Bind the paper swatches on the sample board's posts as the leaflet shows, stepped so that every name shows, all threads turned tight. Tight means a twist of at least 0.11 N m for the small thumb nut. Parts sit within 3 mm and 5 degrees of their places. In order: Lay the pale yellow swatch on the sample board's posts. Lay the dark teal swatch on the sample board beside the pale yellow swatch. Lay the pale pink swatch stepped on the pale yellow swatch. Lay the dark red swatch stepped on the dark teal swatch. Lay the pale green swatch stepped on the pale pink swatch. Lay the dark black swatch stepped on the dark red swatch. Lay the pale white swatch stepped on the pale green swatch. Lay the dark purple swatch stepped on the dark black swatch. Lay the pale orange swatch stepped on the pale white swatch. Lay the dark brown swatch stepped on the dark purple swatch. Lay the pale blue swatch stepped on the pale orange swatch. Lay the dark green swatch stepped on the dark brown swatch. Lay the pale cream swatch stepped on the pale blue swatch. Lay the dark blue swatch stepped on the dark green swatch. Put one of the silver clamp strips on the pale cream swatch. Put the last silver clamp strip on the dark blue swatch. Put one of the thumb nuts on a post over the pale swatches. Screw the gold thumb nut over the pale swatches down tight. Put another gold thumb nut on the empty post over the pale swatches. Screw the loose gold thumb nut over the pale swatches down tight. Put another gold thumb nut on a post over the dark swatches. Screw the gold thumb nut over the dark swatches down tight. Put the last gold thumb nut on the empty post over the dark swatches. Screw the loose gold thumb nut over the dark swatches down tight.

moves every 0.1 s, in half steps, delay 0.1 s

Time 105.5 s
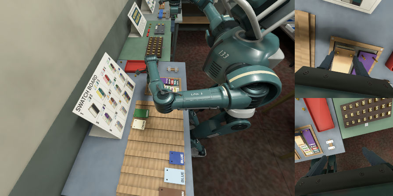C552 R537610489500600500512500599110e595588521 L499671407500600500512500599057e513612334

L500510500
L500510500
L500508500
hold
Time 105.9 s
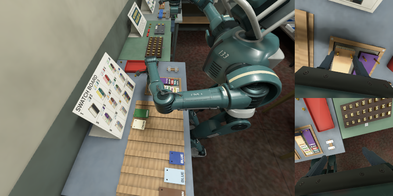C552 R537610489500600500512500599110e595588521 L499673407500600500512500599057e513613334

hold
L500500500500500500510
L500500500500500500509
hold
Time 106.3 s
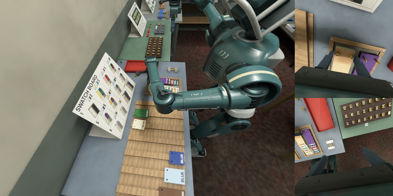C552 R537610489500600500512500599110e595588521 L499673407500600500512500599067e513613334

hold
hold
L500492500
L500482500
L498472500
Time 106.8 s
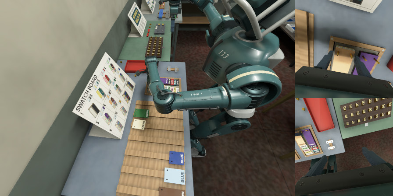C552 R537610489500600500512500599110e595588521 L499671407500600500512500599066e513612333

L499464496
L502456474
L506454448
L507472422
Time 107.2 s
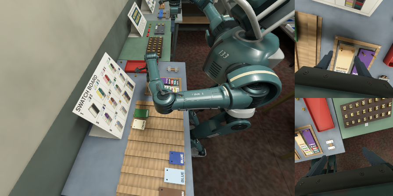C552 R537610489500600500512500599110e595588521 L499662401500600500512500599066e512607327

L508492406
L507502398
L507504398
L509504398
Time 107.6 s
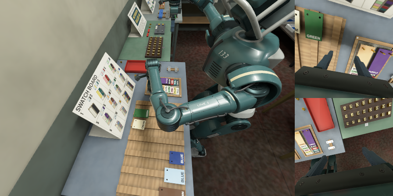C552 R537610489500600500512500599110e595588521 L501661377500600500512500599066e516607306

L509504398
L509504398
L509504400
L507504398
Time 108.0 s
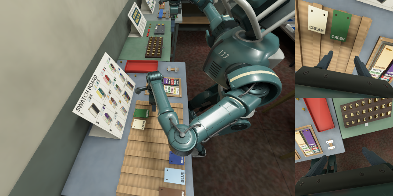C552 R537610489500600500512500599110e595588521 L503662357500600500512500599066e527607286

L507504398
L509502398
L509502400
L507504400e575482440
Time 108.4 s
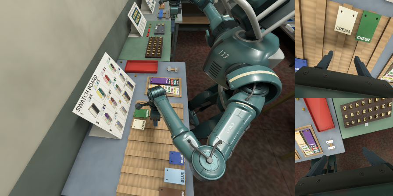C552 R537610489500600500512500599110e595588521 L505662334500600500512500599066e542605269

L507504400
L509502398
L509502398
L507502398
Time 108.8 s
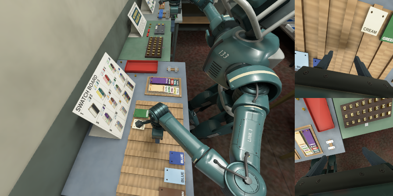C552 R537610489500600500512500599110e595588521 L506663312500600500512500599066e560602259

L507504400
L509504400500500500500
L509502398
L507502398
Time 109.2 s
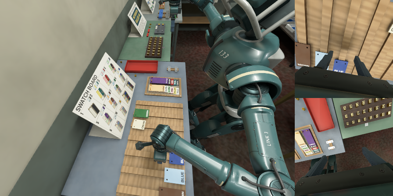C552 R537610489500600500512500599110e595588521 L508664289500600500512500599066e574599254

L507504398
L507504398
L506504402
L507504410
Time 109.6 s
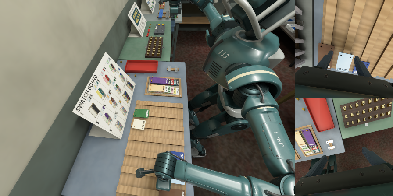C552 R537610489500600500512500599110e595588521 L510664267500600500512500599066e583597253

L505508422
L503518454
L503528482
L501520496
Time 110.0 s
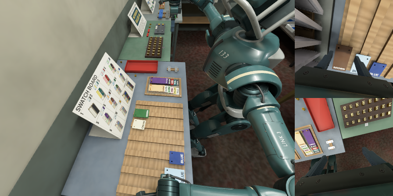C552 R537610489500600500512500599110e595588521 L511669255500600500512500599066e584597253

hold
hold
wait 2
L500510500
L498522500
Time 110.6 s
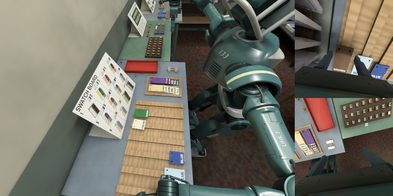C552 R537610489500600500512500599110e595588521 L510669255500600500512500599066e584597253

L498526500
L498522500
L498512502
hold
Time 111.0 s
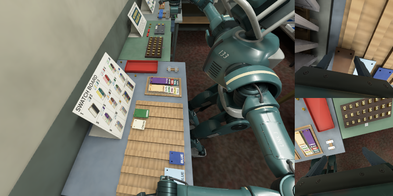C552 R537610489500600500512500599110e595588521 L510674255500600500512500599066e582598253

hold
L500500500500500500480
hold
hold
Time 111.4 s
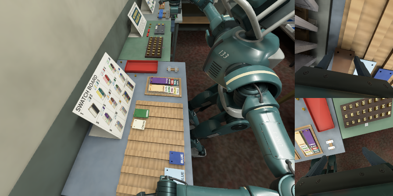C552 R537610489500600500512500599110e595588521 L510674255500600500512500599058e582598253

hold
L500498500
L500482500
L500464502
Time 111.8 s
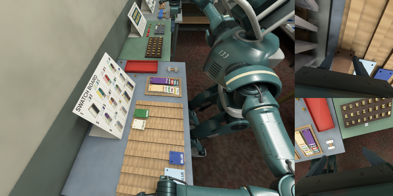C552 R537610489500600500512500599110e595588521 L510674256500600500512500599057e582597253

L500446516
L499440536
L498460566
L499486593
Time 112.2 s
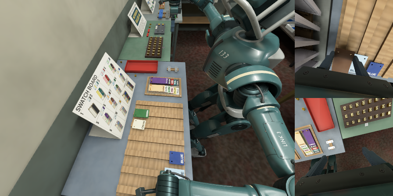C552 R537610489500600500512500599110e595588521 L510662261499600499512501599057e584597253

L497500605
L497502607
L498502607
L498502607
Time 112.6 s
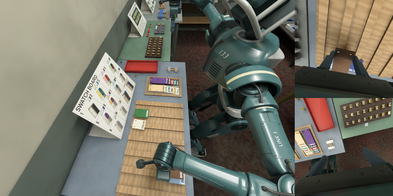C552 R537610489500600500512500599110e595588521 L509662284500600499512501599057e576599254

L497502605e440512511
L497502605e431510518
L497502605e428510524
L497502605e425510529
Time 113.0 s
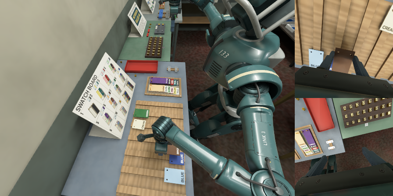C552 R537610489500600500512500599110e595588521 L509663308500600499512501599057e562601258

L497502605
L496502607
L496502607
L497500605
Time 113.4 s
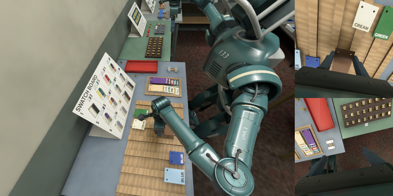C552 R537610489500600500512500599110e595588521 L508663332500600500512500599057e543605268

L499502605
L499502605
L497502605e431506585
L497502605
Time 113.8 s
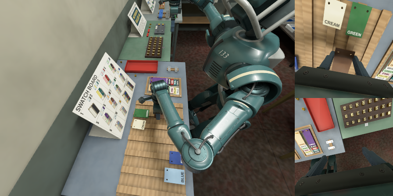C552 R537610489500600500512500599110e595588521 L507663358500600500512500599057e527607285

L497500605
L497500605
L496502607
L496502607
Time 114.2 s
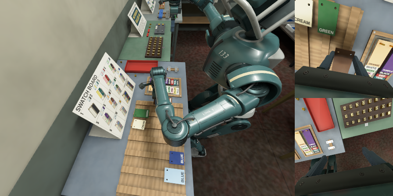C552 R537610489500600500512500599110e595588521 L507664379500600500512500599057e516609307

L497502605
L495502604
L495502606500500502500
L497502605
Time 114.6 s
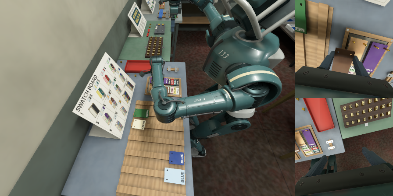C552 R537610489500600500512500599110e595588521 L506664402501600500512500599057e513610331

L496500596
L496500582
L497502562
L498502542
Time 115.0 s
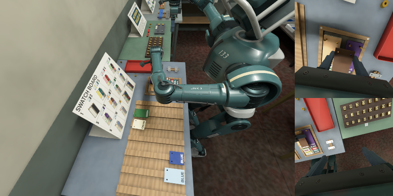C552 R537610489500600500512500599110e595588521 L506664422500600499512501599057e515610349

L497500522
hold
hold
hold
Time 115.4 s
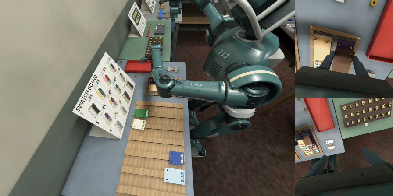C552 R537610489500600500512500599110e595588521 L505664426500600500512500599057e515609352

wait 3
L498500500
L494502501
L490504503
L490504501
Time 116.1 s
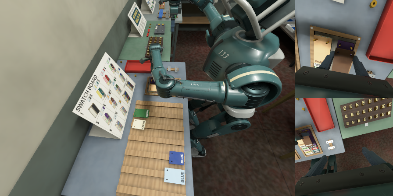C552 R537610489500600500512500599110e595588521 L504665426500600500512500599057e516610352

L490504501
L490504501
L492504501
L494506501
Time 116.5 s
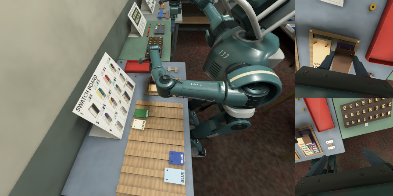C552 R537610489500600500512500599110e595588521 L502666427500600500512500599057e516610353

L496510501
L498512500
L500510500
L500510500
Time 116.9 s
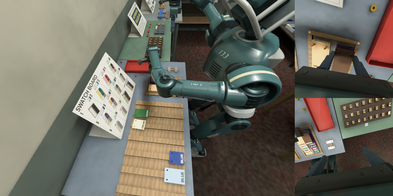C552 R537610489500600500512500599110e595588521 L501668427500600500512500599057e516611353

L498508500
L496502501
L498502500
L504500501
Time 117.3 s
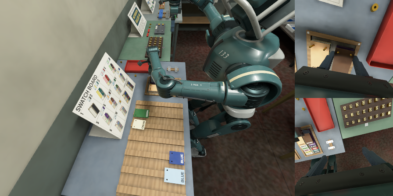C552 R537610489500600500512500599110e595588521 L501669427500600500512500599057e516611353

L506500499
L503500496
L500500498
L499500504
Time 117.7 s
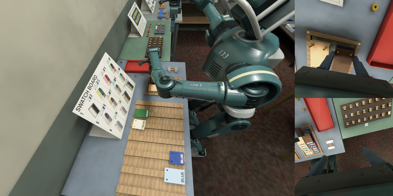C552 R537610489500600500512500599110e595588521 L501669426500600500511500599057e516611353

L501502506
L500502502
L500506500502500500500
L500508500
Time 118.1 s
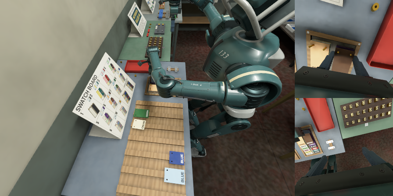C552 R537610489500600500512500599110e595588521 L501669427500600500511500599057e516612353

L500510500
L500510500
L500510500
L500508500
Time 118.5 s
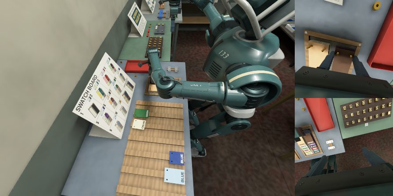C552 R537610489500600500512500599110e595588521 L501672427500600500511500599057e516613353

L500506500
L500504500
hold
hold
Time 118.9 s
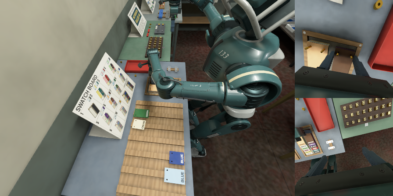C552 R537610489500600500512500599110e595588521 L501673427500600500511500599057e516613353

L500502500500500500510
L500502500500500500509
hold
hold
L500494500
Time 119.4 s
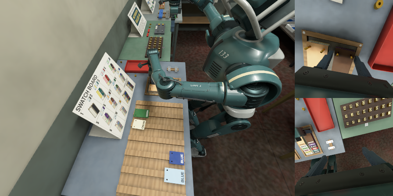C552 R537610489500600500512500599110e595588521 L501673427500600500511500599066e516613353

L500486500
L500476500
L500468500
L502460486
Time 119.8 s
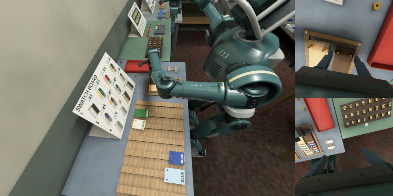C552 R537610489500600500512500599110e595588521 L501669427500600500511500599066e516611353

L504452460
L506462432
L509484412
L510500402
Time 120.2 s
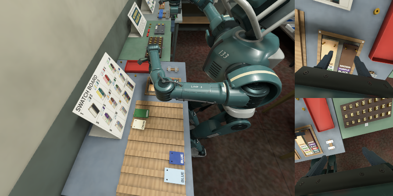C552 R537610489500600500512500599110e595588521 L502661416500600501511499599066e513608338

L513504397
L513504397
L511504397
L511504397
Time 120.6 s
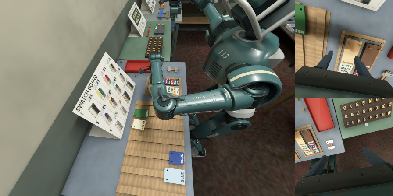C552 R537610489500600500512500599110e595588521 L505661394499600501511499599066e514608316

L511504397
L511506397
L513506397
L513504399
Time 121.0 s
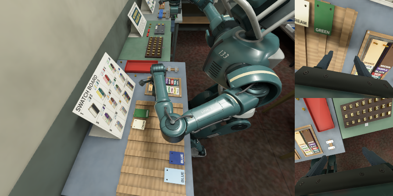C552 R537610489500600500512500599110e595588521 L507662371499600501511499599066e522608293

L511502398
L511504398
L511504398
L511504398e575482430
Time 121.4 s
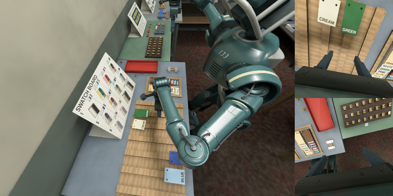C552 R537610489500600500512500599110e595588521 L510663345499600501511499599066e537607274

L511502398
L511502398
L513504399
L511504398
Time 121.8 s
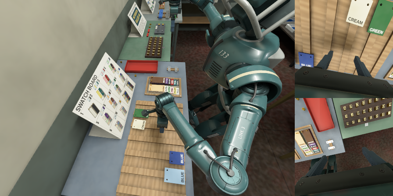C552 R537610489500600500512500599110e595588521 L512663325499600500511500599066e556603261

L511502398
L511502398
L511502400
L511504398
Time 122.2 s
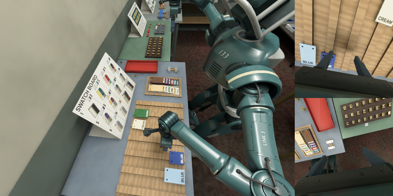C552 R537610489500600500512500599110e595588521 L515664303499600500512500599066e575599254

L511504398500500498500
L510504404
L509506414
L507514436
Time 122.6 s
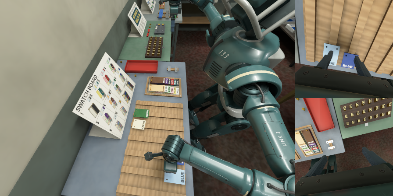C552 R537610489500600500512500599110e595588521 L517665281500600500512499599066e587596253

L503524468
L499524490
hold
hold
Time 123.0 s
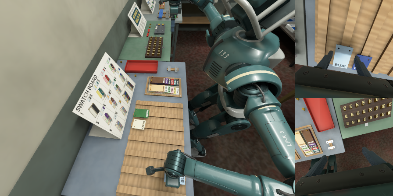C552 R537610489500600500512500599110e595588521 L518669274500600500512500599066e587596253

hold
hold
L500500500
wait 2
L500512500
L498522500
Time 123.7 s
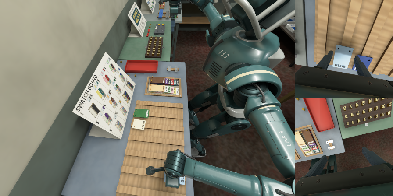C552 R537610489500600500512500599110e595588521 L518669274500600500512500599066e587596253

L496526499
L498522500
L500512500
L500504500
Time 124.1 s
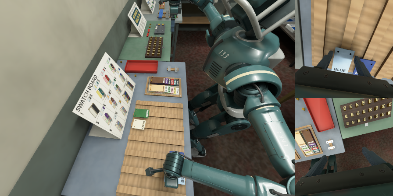C552 R537610489500600500512500599110e595588521 L517674274500600500512500599066e585596253

hold
L500500500500500500480
hold
hold
